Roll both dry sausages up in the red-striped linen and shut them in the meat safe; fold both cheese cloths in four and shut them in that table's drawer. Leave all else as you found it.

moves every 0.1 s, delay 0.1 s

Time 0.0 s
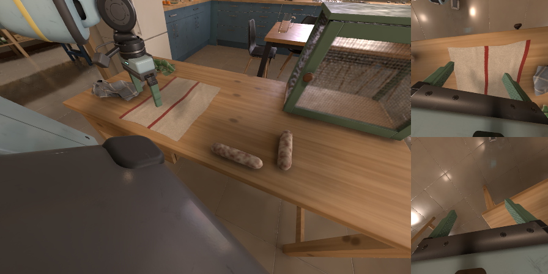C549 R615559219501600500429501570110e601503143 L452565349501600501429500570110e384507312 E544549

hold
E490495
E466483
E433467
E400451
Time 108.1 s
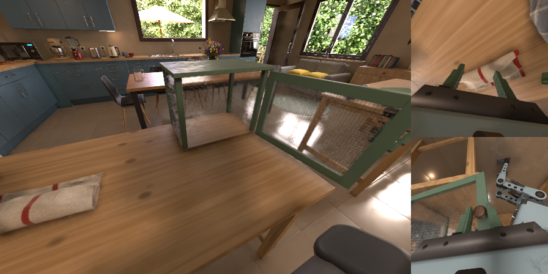C535 R624562325446582483540507409030e642534260 L376571273509598518409500542066e365544190 E475535

hold
hold
hold
hold
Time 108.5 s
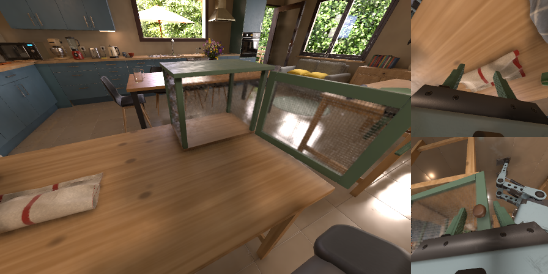C535 R624561325446582483540507409060e642533260 L376571273509598518409500542066e365544191 E475535

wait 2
R503498501499500499500
R506496502499500498500e498496504
R511494503499500497500e497492507
R515492503499500496500e496487509
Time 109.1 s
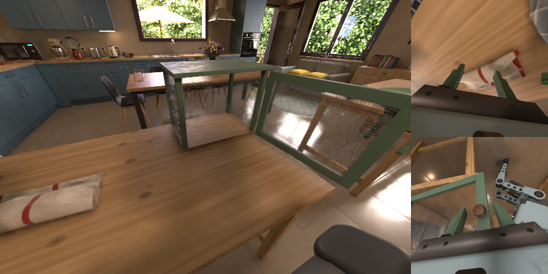C535 R625561326447583482540506409060e642533261 L376571273509598518409500542066e365544191 E475535

R518492502499499495500e494481506
R520493497499499494500e494476500
R519498489499500495500e497477492
R517503481500501496500e500479480
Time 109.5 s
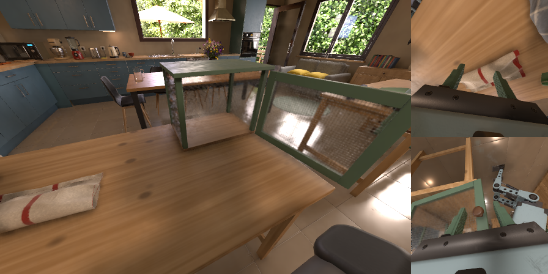C535 R632557326453586480542501409060e640525263 L376571273509598518409500542066e365544190 E475535

R516509473501501496500e502481469
R514513467501501496500
R512514465501502497500
R509514465502502497500
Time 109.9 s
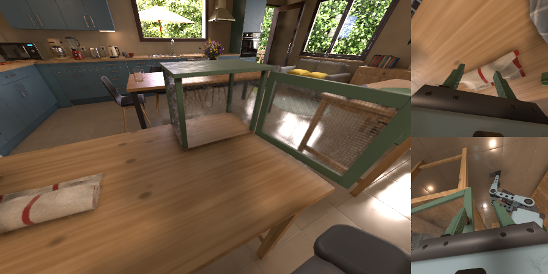C535 R639561315458589481540499409060e640518252 L376571273509598518409500542066e365544191 E475535

R501512467502501496500
R491510470501501496506
R480506474501501496500
R471504477502501495504
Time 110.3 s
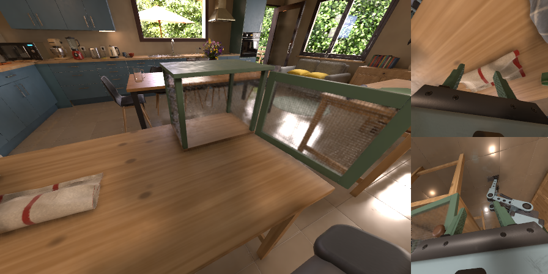C535 R639566301462591484538500408067e640515235 L376571273509598518409500542066e365544191 E475535

R465502478502501495500
R461502478502501495504e495502470
R461501480502501495500e500516474
R460502482502501495504e503523480
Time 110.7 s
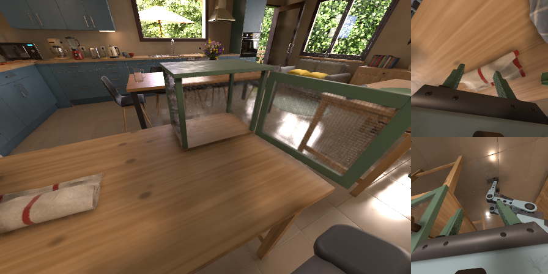C535 R625568291469594487537500407075e637512221 L376571273509598518409500542066e365544191 E475535

R459503487501501496500e507526491
R457504493501501497503e507518501
R454506500500501499500e505504512
R452508504500501500503
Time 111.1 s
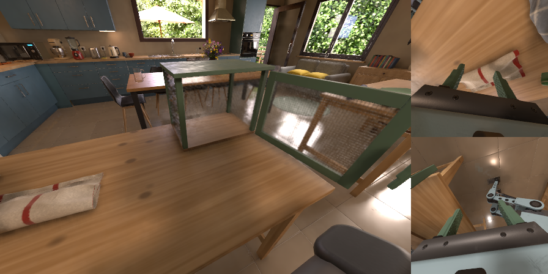C535 R607569285476597491535500406082e639521216 L376571273509598518409500542066e365544191 E475535

R451508507
R451508509499501501503
R452509510
R451509510500501501503
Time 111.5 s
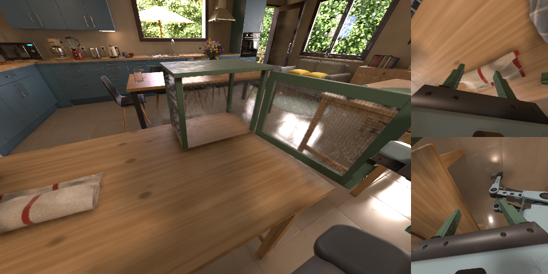C535 R587572288476597491534499406088e641520228 L376571273509598518409500542066e365544191 E475535

R451508510
R451508509500501500503
R452507509e494531572
R454506508e488547575
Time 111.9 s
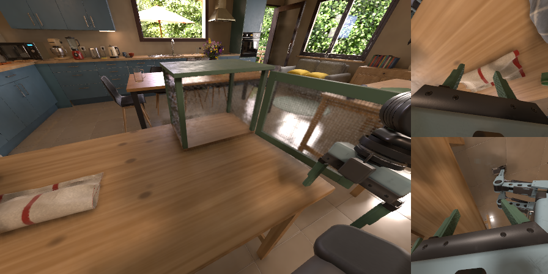C535 R566576292476597491533499406094e642523253 L376571273509598518409500542066e365544191 E475535

R460504505
R465503502499501501500
R467502501500501501503e465555554
R462502500e456541552
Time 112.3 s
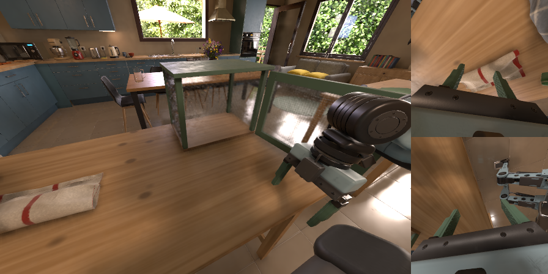C535 R548578294476597491532499405094e634546283 L376571273509598518409500542066e365544191 E475535

R454502500e447528552
R450501500500501499500
R449501500500501499503e438515542
R449501499500501500500e443505533
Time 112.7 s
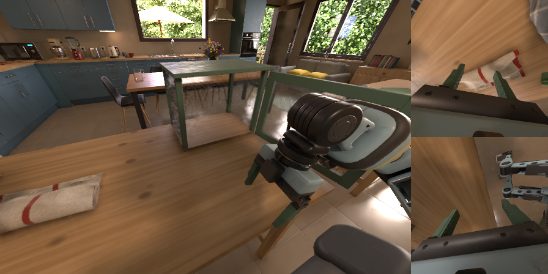C535 R529579294476597492531500405097e611560305 L376571273509598518409500542066e365544191 E475535

R450501500e449495526
R450501500e451495521
R449501500500501501504
R449501500
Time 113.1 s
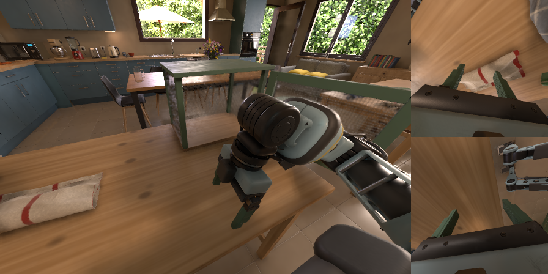C535 R507579294476597492530499405100e587560317 L376571273509598518409500542066e365544191 E475535

R450501500
R450501500
R449501501500501501503
R449502501
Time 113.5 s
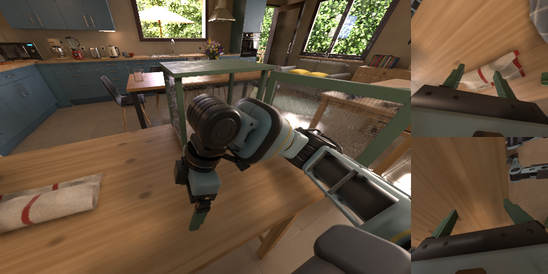C535 R486580294476597492529499404104e565560321 L376571273509598518409500542066e365544191 E475535

R450501500
R450501500500501501500
R450501501500501501503
R453501501
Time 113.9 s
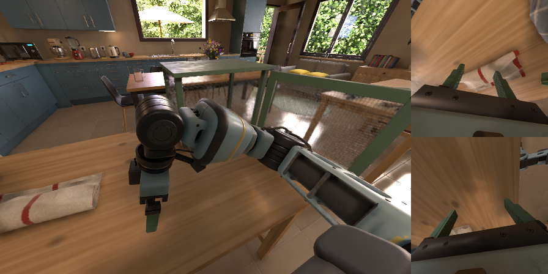C535 R464580294476597492528499404107e545558319 L376571273509598518409500542066e365544191 E475535

R459501501
R469501501
R480501502500501501500
R490500502e495496498
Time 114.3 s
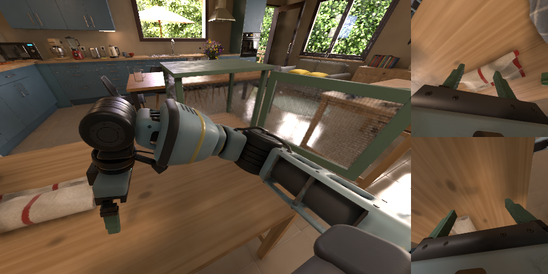C535 R446581294476597493528500404110e530556314 L376571273509598518409500542066e365544191 E475535

hold
hold
R500501500
hold
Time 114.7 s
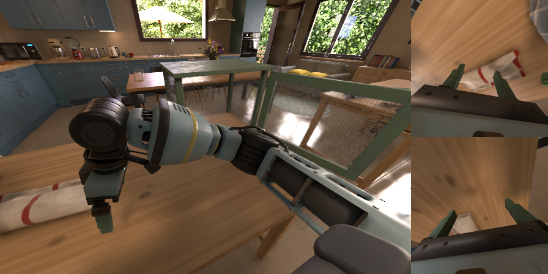C535 R444581295475597493527500404110e528555314 L376571273509598518409500542066e365544191 E475535

B503502501
B509508503
B517515505
B525522508
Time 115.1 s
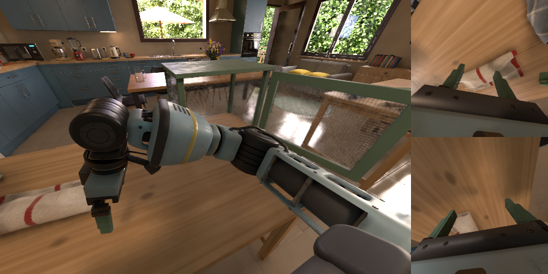C535 R443581295475597493527500404110e528555314 L376570273509598518409500542066e365544190 E475535

R498501501 B532528510
B536531512
B539533512
B539534512
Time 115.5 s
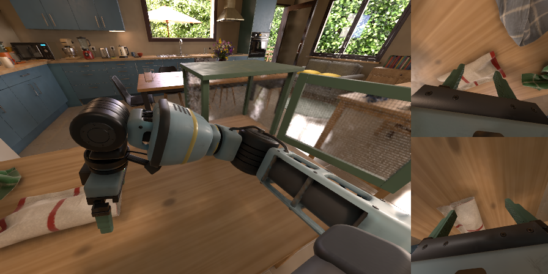C535 R444581295475597493527500404110e531555313 L376571273509598518409500542066e367544190 E475535

B538533512
B535531512
B530526510
B523520507
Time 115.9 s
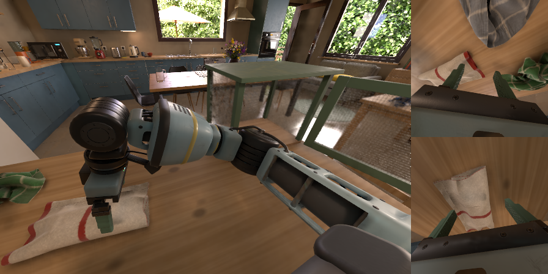C535 R444581295475597493527500404110e531555313 L376571273509598518409500542066e367544190 E475535

B516514505
B508507503
hold
hold
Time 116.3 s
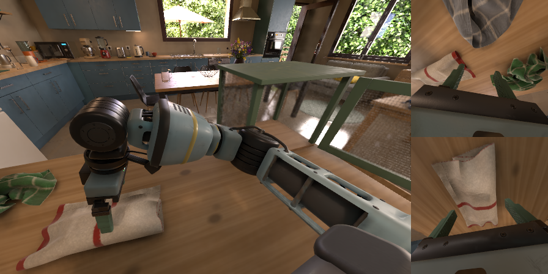C535 R444581295475597493527500404110e529555314 L376571273509598518409501542066e366544190 E475535

hold
hold
hold
hold
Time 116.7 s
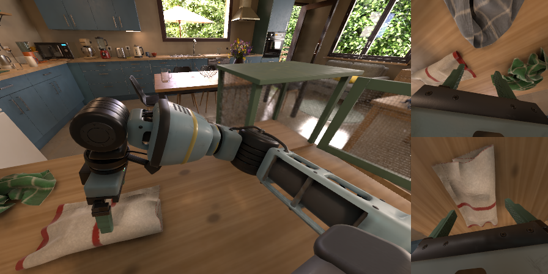C535 R444581295475597493527500404110e528555314 L376571273509598518409500542066e365544191 E475535

hold
E503504
E518518
E535535
E543543
E533533
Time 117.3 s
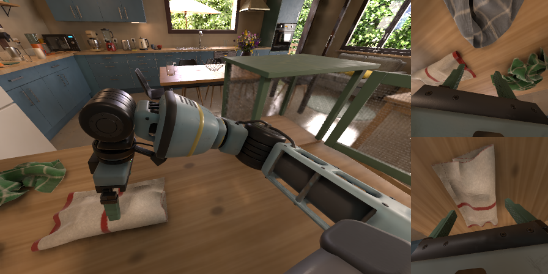C538 R448579298475597494521500402110e533554313 L379569280510598518412500548066e363542199 E478538

hold
hold
hold
hold
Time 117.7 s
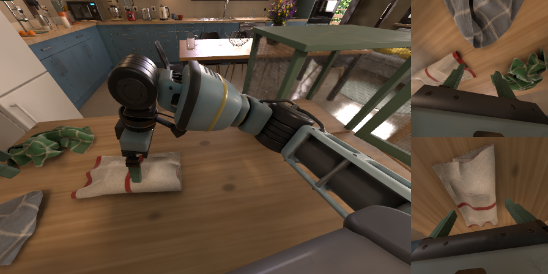C545 R456577305474597497510500400110e542551309 L386567295512598517418500557066e361540216 E485545

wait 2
R498501500
R495503499
R490506498500501500500
R486508497
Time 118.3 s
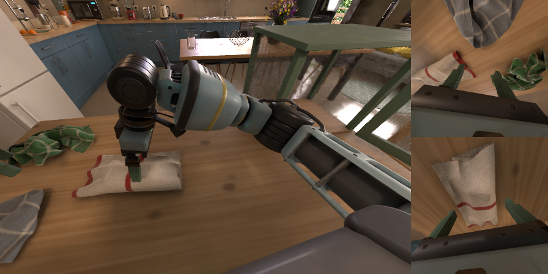C545 R455577305474597497510500400110e542551309 L386567295512598517418500557066e361540216 E485545

R484510496500501500500
R483512496
R485513496
R488513498501501500500
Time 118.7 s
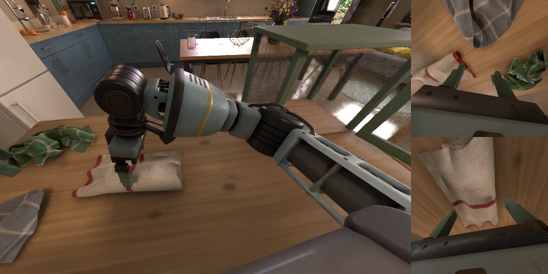C545 R449582303475597497508500400110e536553307 L386567295512598516418500557066e361540216 E485545

R493514499
R496515499
R497515500
R498514500
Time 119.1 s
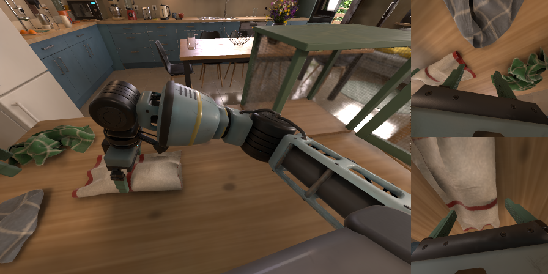C545 R445588302475597498507500400110e533556306 L386567295512598517418500557066e361540216 E485545

R498514500
R499514500
R499513500
R499511500
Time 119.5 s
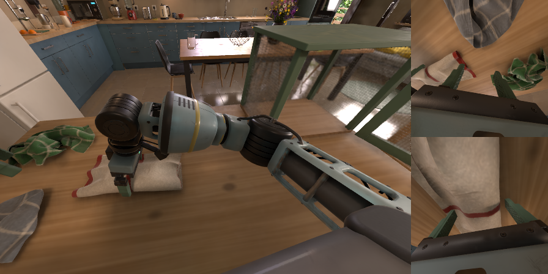C545 R444594302475597498507500400110e533559305 L386567295512598517418500557066e361540216 E485545

R499508500
R499505500
hold
hold
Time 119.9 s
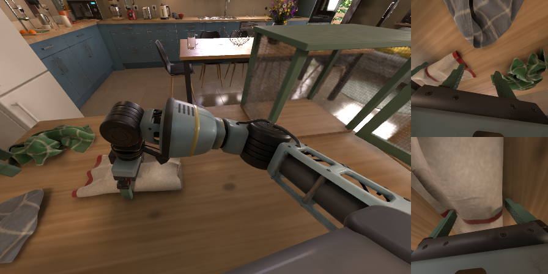C545 R444598302475597498507500400110e533561304 L386567295512598517418500557066e361540216 E485545

hold
R500500500500500500491
hold
R500500500500500500491
R500500500500500500491
